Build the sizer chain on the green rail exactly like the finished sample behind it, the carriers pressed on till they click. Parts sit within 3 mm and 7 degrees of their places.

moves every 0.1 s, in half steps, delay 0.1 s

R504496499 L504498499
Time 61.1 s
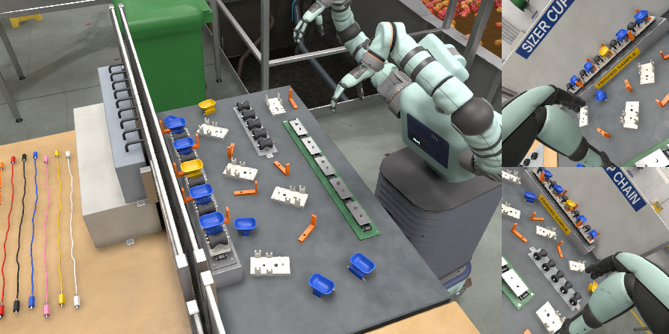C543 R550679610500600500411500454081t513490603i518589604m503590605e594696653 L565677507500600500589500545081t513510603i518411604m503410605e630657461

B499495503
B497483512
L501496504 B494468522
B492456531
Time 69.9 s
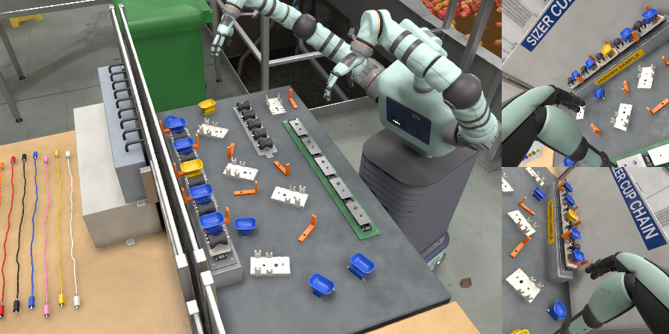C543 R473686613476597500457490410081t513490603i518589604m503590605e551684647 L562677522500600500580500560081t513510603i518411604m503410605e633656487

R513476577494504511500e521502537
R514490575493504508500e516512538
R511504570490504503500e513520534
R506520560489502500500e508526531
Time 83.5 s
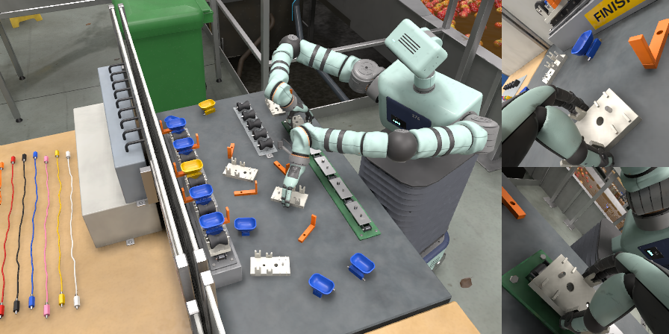C543 R542753581500600498594500533053t513505604i518571605m504571605e537704641 L527759495501600500536500593060t513497604i518425605m504424605e604701488

Rt500499500i500501500m500501500 Lt499495500i500505500m500505500
R504492499t500498500i500502500m500502500 Lt499495500i500505500m500505500
R503470499t500492499i500508500m500508500 Lt499500500i500501500m500505500
R503444499t500491499i500510500m500511500 Lt501493500i500504500m500502500
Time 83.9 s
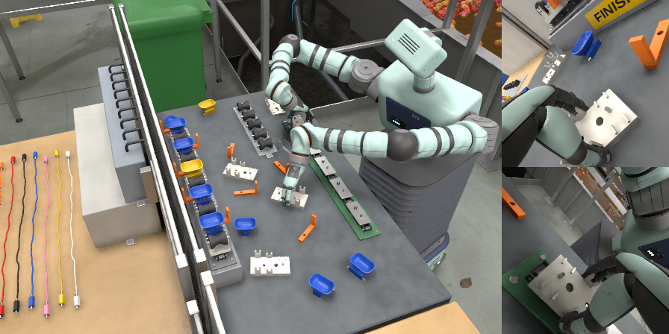C543 R542750581500600498594501533060t513502604i518574605m504574605e537703642 L527759495501600500536500593053t512495604i518428605m504429605e604701488

R499420497500504500500t500495500i500506500m500507500 Lt502478498i500513499m500506499
R493410491500512500500t500499501m500501500 Lt503464493i499521497m500510498
R476436472500532500500t500502501m500499500e494484476 Lt503463491i499524496m500512498
R458470456501550498500 Lt503463490i499526495m500514497
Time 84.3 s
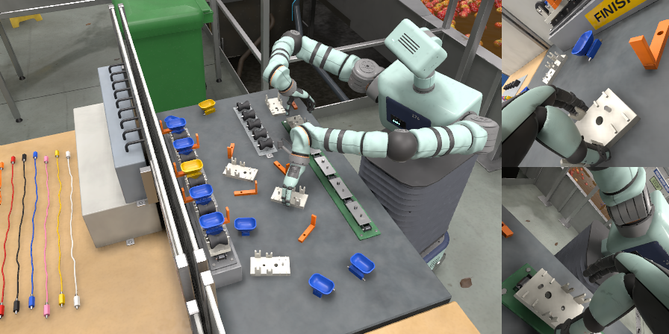C543 R538734577499600498599501516071t513497604i518581605m504580605e538698640 L527759495500600500536500593050t513491605i517429605m503429605e604701488

R448494450500558500500
R447506447500562500500 L504494499
R449510448500562500500 L506470500
R449510448499562502500 L513444498499504502500
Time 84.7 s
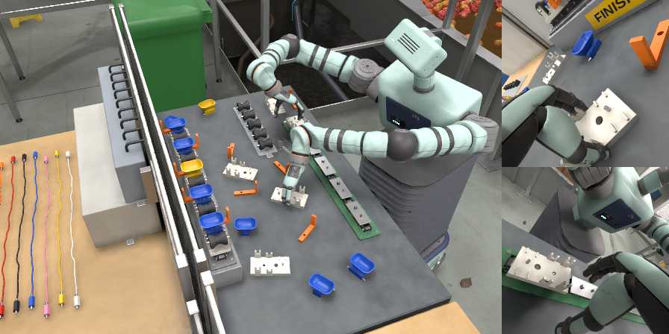C543 R527735567500600499597500477070t513498605i518581605m504580605e535701635 L527757495500600500536500593050t513491605i517429605m503429605e605700488

R449510448499562502500 L539434486499516502500
R449508448499562502500 L565438472502530501500
R449510446499562502500 L585456464503540499500
R449510446499562502500 L594472461501544498500
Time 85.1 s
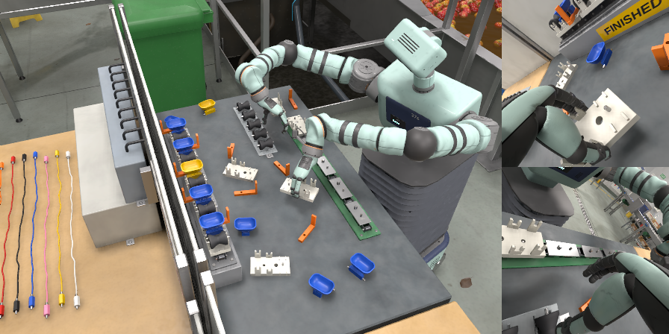C543 R515737556499600500576500436070t513498605i518581605m504580605e532705630 L539745490499600500554500584050t513491605i517429605m503429605e617690472

R449510448500562500500 L597482460501546498500t501463490
R446510449498562499500 L597486460501546498500
R446510449497562501500 L596484458501546498500
R448510450499562502500 L598486458501546498500
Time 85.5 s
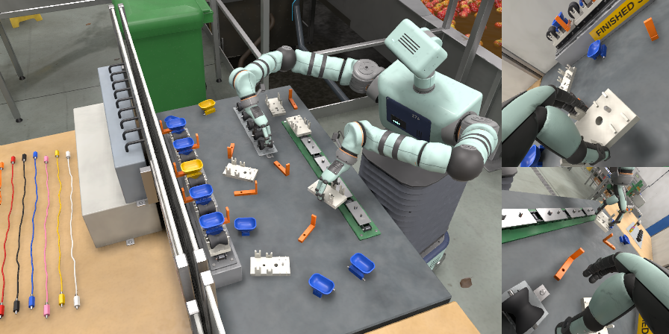C543 R503740545500600500539500408070t513498605i518581605m504580605e530708625 L559742481499600500579501561049t512491605i517429605m503429605e640690452

R449508448499562502500 L598496458501548498500
R449508448499562502500 L590508462501544498500
R447510447499562502500 L560524475501530498500
R448510450499560502500 L530536487501514498500
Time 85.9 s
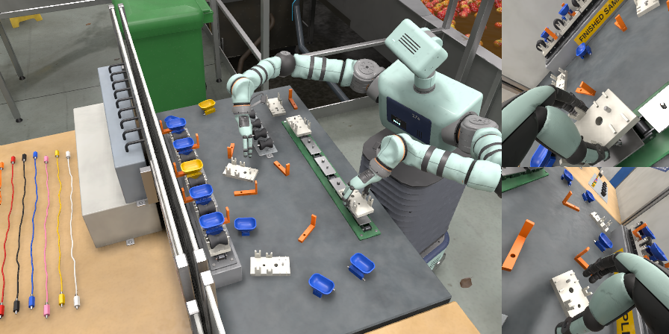C543 R489742532501600500488501401070t513498605i518581605m504580605e529709617 L578745473500600500594500533049t512491605i517429605m503429605e663696443

R456508461499550502500 L510524495
R470506472499536504500 L504506501
R486500485497518503500 L503498503
hold
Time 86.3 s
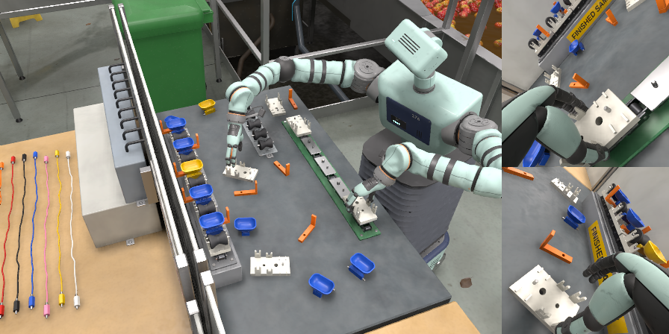C543 R483743526500600500467500405070t513498605i518581605m504580605e528710611 L578748473500600500594500533049t512491605i517429605m503429605e665697442

R502498501499502502500
hold
R502498501500500500500
hold
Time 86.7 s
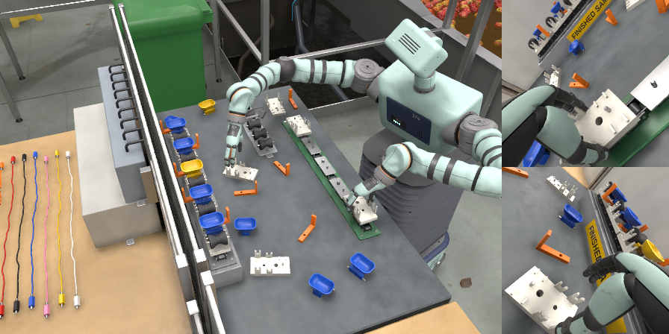C543 R483744526500600499467499406070t513498605i518581605m504580605e528710611 L578748473500600500594500533049t512491605i517429605m503429605e665697442

hold
hold
R503496503
R502498505 L501496503
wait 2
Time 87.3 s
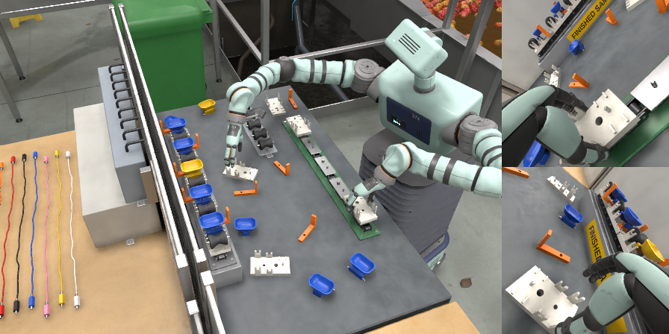C543 R483744527500600499467499406070t513498605i518581605m504580605e528710611 L578747473500600500594500533049t512491605i517429605m503429605e665697442

hold
R518508496 L501500503500502500500
R531526490503500499500 L501506504
R522554493 L501508503
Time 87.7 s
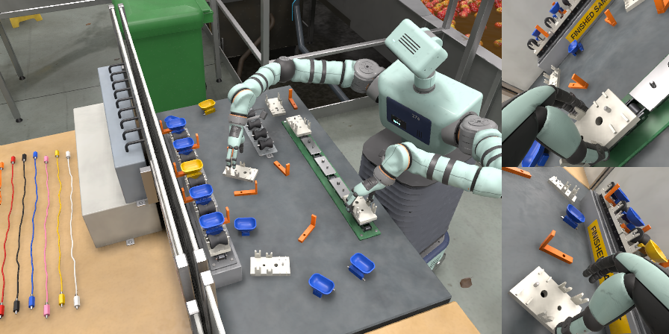C543 R487748525500600500467500406070t513498605i518581605m504580605e528711612 L578749474500600501595499532049t512491605i517429605m503429605e664698442

R509574499500500500500e498532499 L502510501
R504556501 L502510501
R501524503 L503510503
R502506501 L504508501
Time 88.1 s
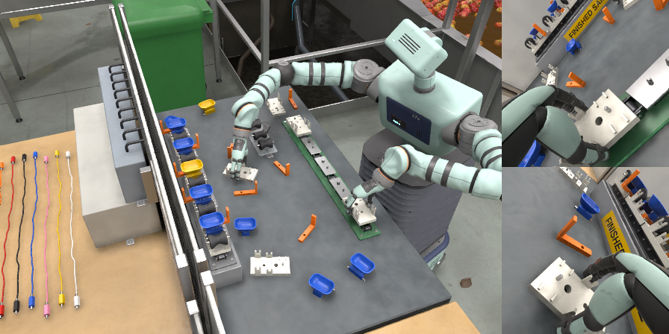C543 R487759526500600500467500406070t513498605i518581605m504580605e528716613 L578751474500600500595500532049t512491605i517429605m503429605e664699442

hold
hold
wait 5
L502510501498500499500t505456484i500531492m501517496
L502516501t505454482i500533491m501518495
